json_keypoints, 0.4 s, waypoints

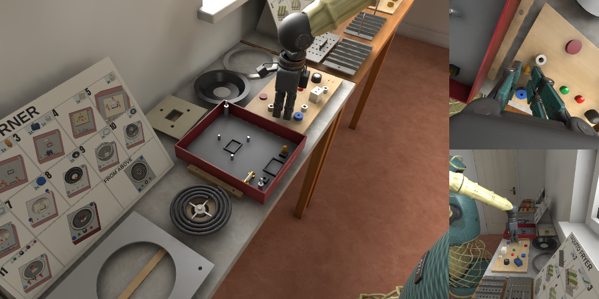R 613 -297 45, -1 0 -100, 25 -97 0, 22. Camera 355 396 664, 37 -57 -74, -83 -56 1
{"arm": {"points": [613.5, -297.2, 165.2, 607.3, -277.2, 45.2, 617.9, -317.7, 45.2]}}

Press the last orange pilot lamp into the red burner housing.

{"arm": {"points": [613.5, -298.1, 160.4, 607.4, -277.8, 40.4, 618.0, -318.8, 40.4]}}
